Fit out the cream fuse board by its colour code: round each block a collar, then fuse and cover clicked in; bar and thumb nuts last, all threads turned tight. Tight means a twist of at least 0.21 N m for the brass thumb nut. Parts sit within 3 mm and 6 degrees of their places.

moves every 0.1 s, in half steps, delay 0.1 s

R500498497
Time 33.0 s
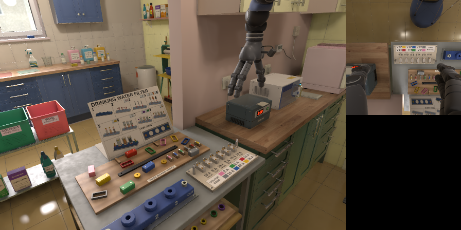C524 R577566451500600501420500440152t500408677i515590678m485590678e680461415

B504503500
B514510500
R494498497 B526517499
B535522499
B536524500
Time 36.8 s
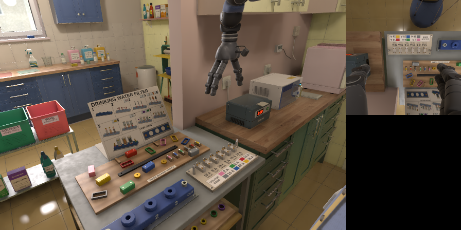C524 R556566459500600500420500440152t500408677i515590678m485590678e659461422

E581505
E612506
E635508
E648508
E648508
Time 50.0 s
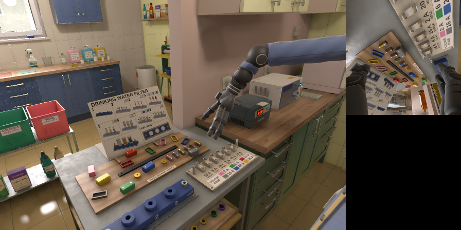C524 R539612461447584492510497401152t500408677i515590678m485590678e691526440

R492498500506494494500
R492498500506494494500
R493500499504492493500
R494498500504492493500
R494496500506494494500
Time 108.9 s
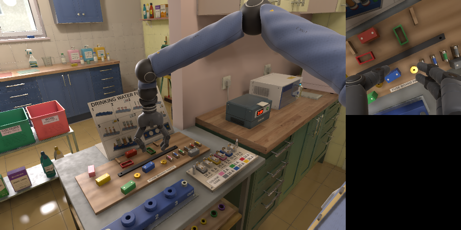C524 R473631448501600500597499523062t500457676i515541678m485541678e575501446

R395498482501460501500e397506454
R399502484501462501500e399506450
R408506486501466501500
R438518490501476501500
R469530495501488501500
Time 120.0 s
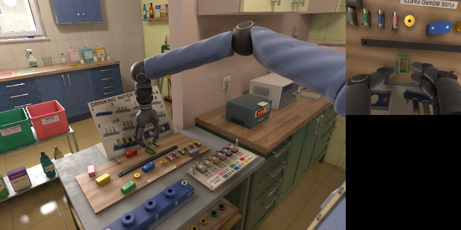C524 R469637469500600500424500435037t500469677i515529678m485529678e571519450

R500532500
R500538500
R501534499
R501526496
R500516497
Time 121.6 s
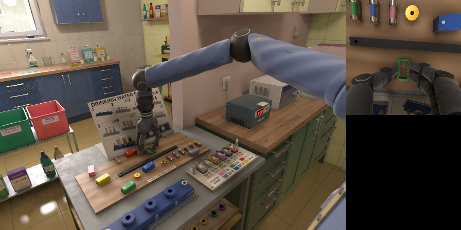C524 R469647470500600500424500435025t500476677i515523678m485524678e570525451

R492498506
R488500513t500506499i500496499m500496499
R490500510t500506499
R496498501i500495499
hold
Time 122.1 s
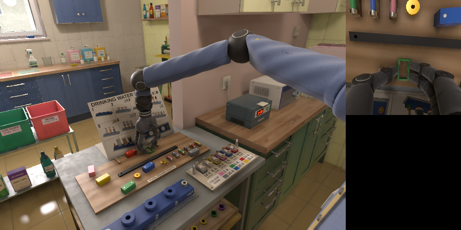C524 R467647472500600500424500435024t500477677i515524678m485524678e568526451

Rt500505498
Rt500504499i500497499m500497499
Rt500501500i500499500m500499500
R500496497t500499500i500501500m500501500
R500486497t500498500i500502500m500502500e497494497
R500474497500496500500t500497500i500504500m500504500e499486496
R500470497500478500500t500495500i500505500m500505500e497480494
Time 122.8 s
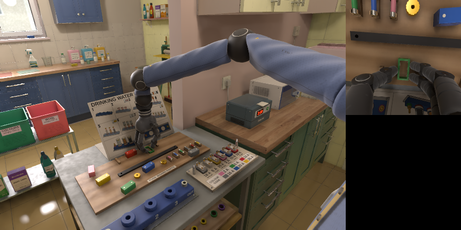C524 R467646472500600500424500435027t500475677i515525678m485525678e568525451

R500476497500456500500t500487500i500512500m500512500e493482493
R499482496500436500500t500483500i500515500m500515500e488474489
R500490497500424500500i500512500m500512500
R499490499500418500500
R501490499500416500500
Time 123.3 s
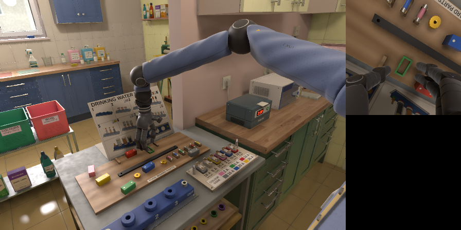C524 R467641472500600500467500405060t500458677i515540678m485540678e567517448

R500490497500418500500e484472485
R500488497500418500500e484474485
R500490497500416500500e491494495
R501490499500420500500e496500499
R501488499500438500500e497504500
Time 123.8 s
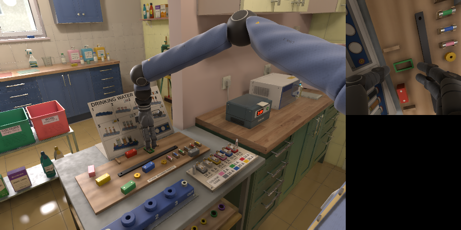C524 R467639472500600500544500410062t500457677i515541678m485542678e565510445

R500482497500460500500e500510503
R500486497500480500500e499514504
hold
hold
hold
R500514494
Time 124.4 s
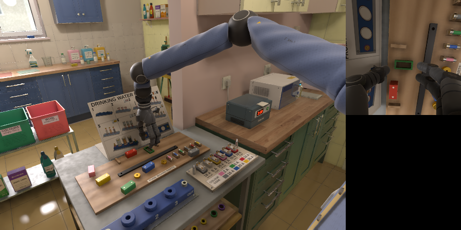C524 R467637472500600500566500425062t500457677i515541678m485542678e566510446

R500530494499500499500
R500538497
R499534499
R500528497
R500518497
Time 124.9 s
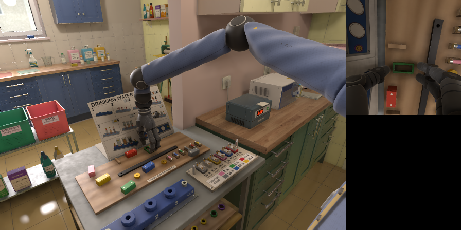C524 R467645472501600499566499425062t500457677i515541678m485542678e564515447

R500506497500502500500
R501502496
hold
hold
R500498497t500505500i500495500m500495500
R500496497
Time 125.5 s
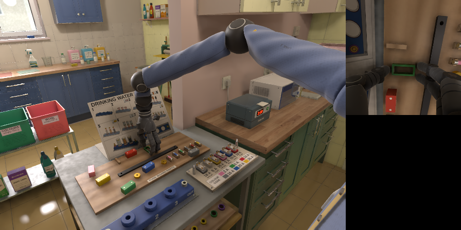C524 R467647472500600499565499424062t500457677i515541678m485542678e564517447

Rt500505500i500495500m500495500
Rt500502500i500499500m500499500
Rt500505499i500497499m500497499
R501494496t500507499i500495499m500496499
R500484497
R500466497t500506499m500495500
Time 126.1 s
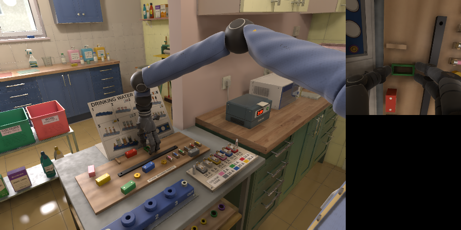C524 R467647472501600499565499424053t500461677i515536678m485537678e564517447

R508442494i500495499m500495499
R521428487
R552438472e552454506
R581458459
R599478451
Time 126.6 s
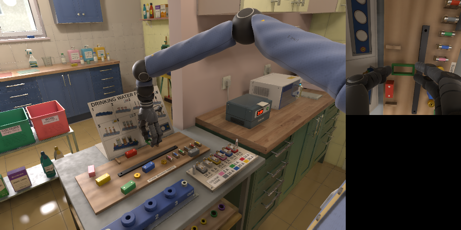C524 R472634469500600499565499424052t500462677i515536678m485536678e572507447

R602494448
R602498449499502499500e594492518
R604500447e592492514
R604498447e592494511
R604498447499500499500e594498510
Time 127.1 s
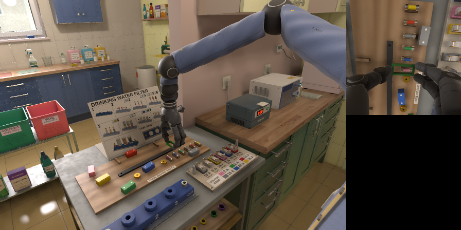C524 R499631456500600500564500423052t500462677i515536678m485536678e599501452

R604498447e593502507
R604500447e593504504
R599504449499502499500e588508501
R590508453e579512501
R563522466
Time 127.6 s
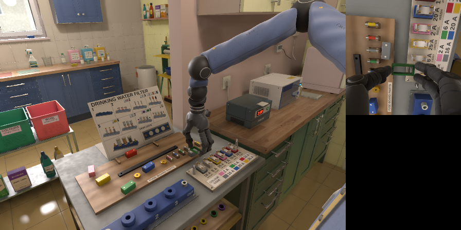C524 R527632443499600500564501423052t500462677i515536678m485536678e625501453

R535532481
R511524491
hold
hold
hold
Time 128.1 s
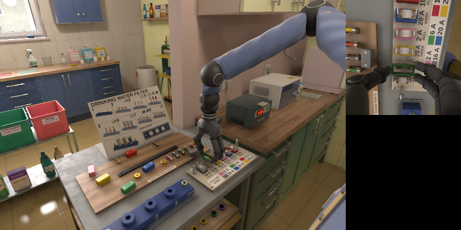C524 R536637438500600499564500423052t500462677i515536678m485536678e632504454

hold
hold
R500510497
R501522496501502499500e503534511
R501526496e507548515
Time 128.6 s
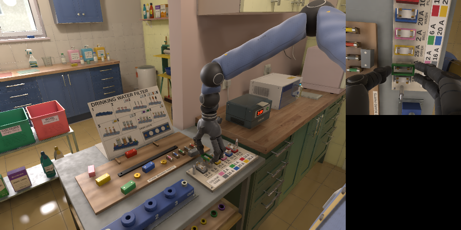C524 R537638438500600499564499423052t500462677i515536678m485536678e632505454

R500522497e509544514
R499518496501500501500e506526508
R499518496
R499516496
R500516497
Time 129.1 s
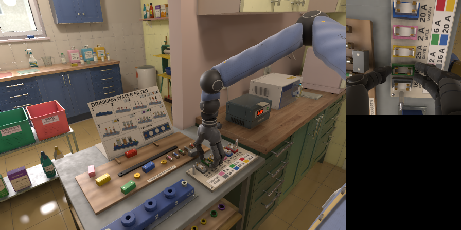C524 R537645438500600500563500422052t500462677i515536678m485536678e632513457

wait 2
R500500497
hold
Rt500505499i500497500m500497500
Rt500502500i500499500m500499500
Rt500499500i500501500m500501500
Rt500498500i500502500m500502500
R500498497t500497500i500504500m500504500
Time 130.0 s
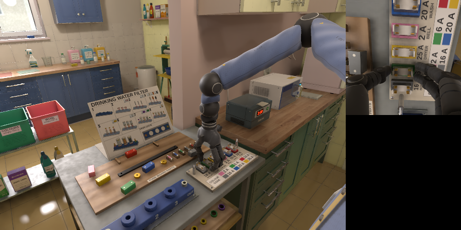C524 R537647438500600500563500422054t500460677i515537678m485537678e631514457

R500486497t500497500
R499472499t500497500i500504500m500504500
R499460499m500502500
R500456497t500499500
R500470497
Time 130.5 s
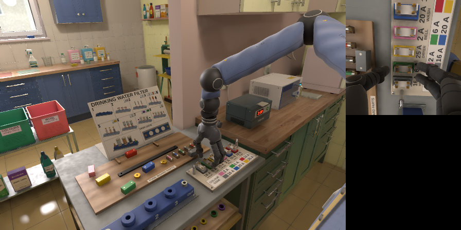C524 R537641438500600500563500422062t500457677i515541678m485541678e633512457

R500486497
hold
hold
R499486496t500505500i500496501m500496501e503492497
R494474497t500512500i500488501m500489501e501484496
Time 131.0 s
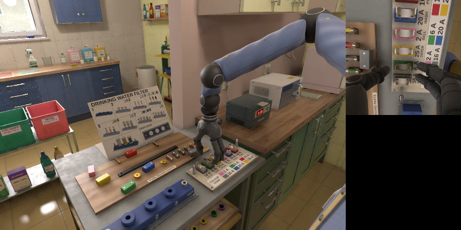C524 R537639438500600500563500422062t500457677i515541678m485541678e634510456

R475466500500502500500t500512500i500488500m500488500
R452466504i500493500m500493500
R427478507500504500500t500504499i500497499m500496499
R407490510500504500500t500504500i500496500m500497500
R400496512500504500500t500503499i500498499e407498499
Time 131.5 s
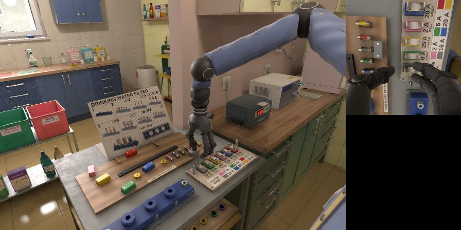C524 R524632440500600500561500421038t500469676i515530678m485530678e625506455

R401498510500504500500t500505499i500496499m500496499e409498496
R401496510501504501500t500501500i500499500m500499500
R401496510501506501500t500503500i500497500m500498500
R405502509t500499500i500501500m500500501
R415508507501504501500t500503500i500498500m500497500
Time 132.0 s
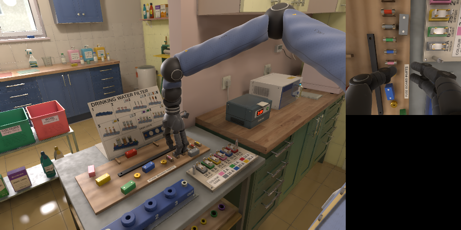C524 R497632444501600499558499418030t500474676i515526678m485527678e600506454

R442518505t500499500i500500501m500499500
R470526502t500499501e466518498
R490518499m500501500
R499504499
hold
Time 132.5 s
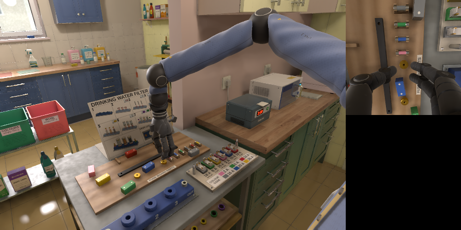C524 R486637445500600500557499418031t500473677i515526679m485526678e586509452

hold
R500514497
R500532497
R500540497
R500538497
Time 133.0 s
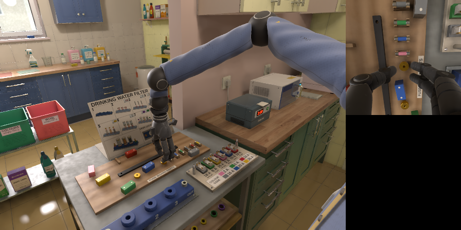C524 R487642445500600500557500418031t500473677i515526679m485526678e586511453

R500528497
R500518497
R500508497
hold
hold
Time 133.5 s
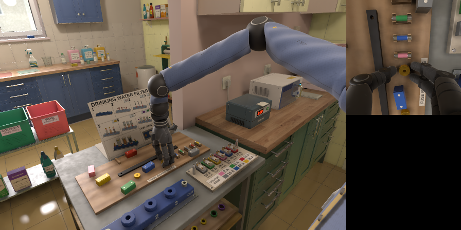C524 R486647445500600500557500418031t500473677i515526678m485526678e584516454

R500500497t500505500i500494500m500495500
R500498497
R501496496t500506500m500495500
Rt500506500i500493499m500495500
Rt500505500i500494500m500495500
R500498497t500505498i500496499m500497499
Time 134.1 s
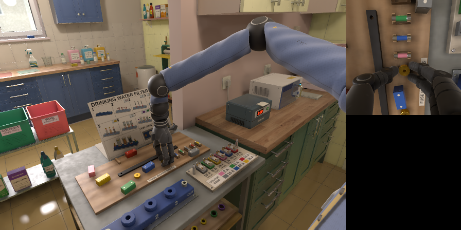C524 R487647445500600500557500418020t500478677i515521678m485521678e585516454

R500498497t500508496i500494497m500495497
Rt500512495i500491496m500493497
R501496487t500507497i500494497m500496498
R501496476i500494498m500496499
R501498473
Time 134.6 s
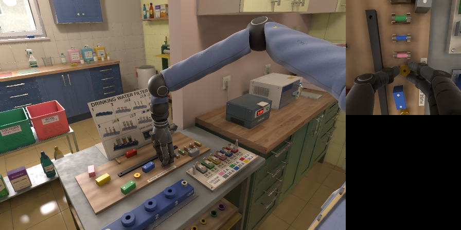C524 R487647444500600500557500418015t500481676i515519678m485518677e585516454

R502500474
R501500482
hold
hold
Rt500508498i500493498
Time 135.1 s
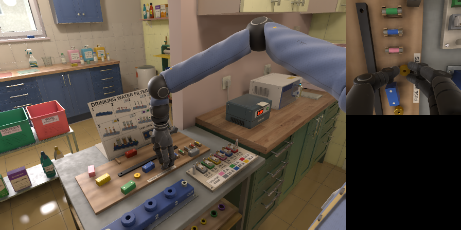C524 R487647440500600500557500418016t500480676i515519678m485518677e584516454

Rt500505498i500496498m500497499
Rt500502500i500499500m500499500
R500498497t500499500i500501500m500501500
R500486497t500498500i500502500m500502500e500490497
R499472499t500498500m500502500
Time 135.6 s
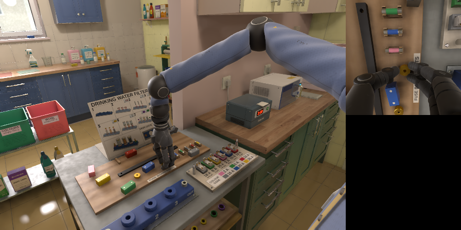C524 R487647440500600500557500418018t500479676i515520678m485519678e584516454

R499448499
R500434497t500498500i500501500
R500432497i500501500m500502500
R500446497i500501500
R500468497t500499500
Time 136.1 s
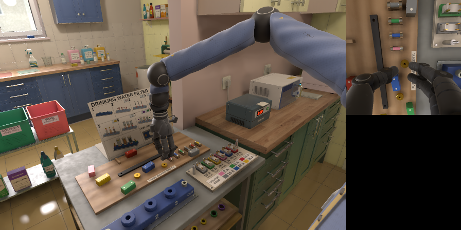C524 R487633440500600500557500418022t500477676i515522678m485521678e587508452

hold
hold
hold
hold
Rt500505501i500496501m500507501
Rm500509502
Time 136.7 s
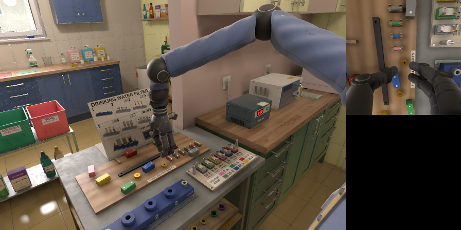C524 R487631440500600500557500418024t500476676i515522678m485522678e588506452

Rt500506500i500496501m500509502
Rt500505500i500495500m500509502
Ri500496499m500509501
Rm500509501
Rm500509501
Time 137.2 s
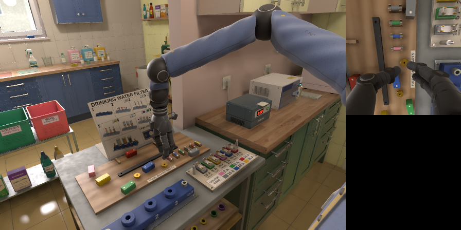C524 R487631440500600500557500418019t500484677i515516679m485535680e588506452

Ri500499500m500509501
Rm500509500
Rm500510500
Rm500510500
Rm500510500
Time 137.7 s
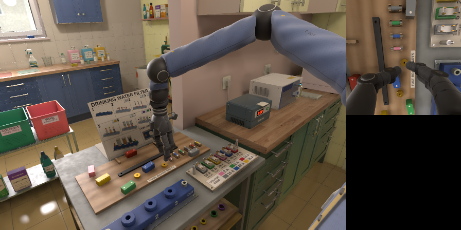C524 R487631440500600500557500418025t500484677i515515678m485548681e588506452

R500496497500498500500m500510500
R507496507500484500500m500510499
R517498517500466500500m500510499e513488498
R526498525500444500500m500510499
R530496532500428500500m500510499
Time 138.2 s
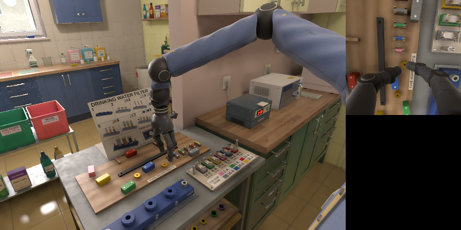C524 R489631442500600500567500425032t500484677i515515678m485563681e589505451

R533496535500422500500m500510498
R535498536500420500500m500510498e527480498
R533502535500420500500m500510498
R530510532500424500500m500510498
R522522524500444500500m500509497e517520511
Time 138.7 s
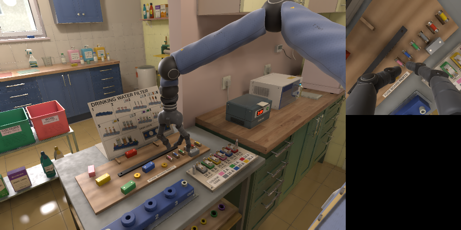C524 R498631452500600500599500487039t500484677i515515678m485578678e596499451

R514530514500468500500m500509497e515544520
R507520504501486501500m500509497e507538515
R501506499m500509496
Rm500509496
Rm500509496
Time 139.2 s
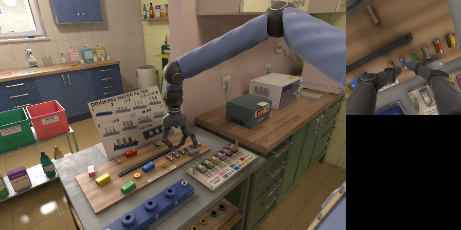C524 R501637456500600500599500517046t500484677i515515678m485591674e600504453

Rm500509496
Rm500508496
Rm500507497
Rm500505497
Rm500504498
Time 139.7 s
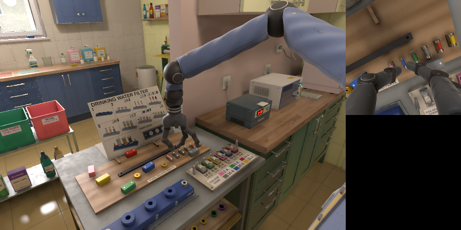C524 R501637456499600500599501516052t500484677i515515678m485604669e600504453

Rm500504498
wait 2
Rm500502499
Rm500502499
Rm500502499
Rm500502499
Rm500502499
Rm500502499
Rm500502499
Rm500502499
Rm500502499
Rm500502499
Rm500502499
R500500497m500502499
R500514497m500502499
